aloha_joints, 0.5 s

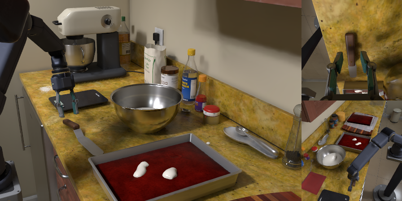R joints -57 48 0 75 -11 70 144, 407 369 59, 3 -29 -96, 99 12 0, 42. Camera 151 -779 563, 43 82 -37, 89 -46 1
[-0.986, 0.835, -0.005, 1.314, -0.197, 1.228, 2.522, 0.44]

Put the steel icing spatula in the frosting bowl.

[-0.983, 0.843, -0.009, 1.346, -0.198, 1.184, 2.523, 0.44]
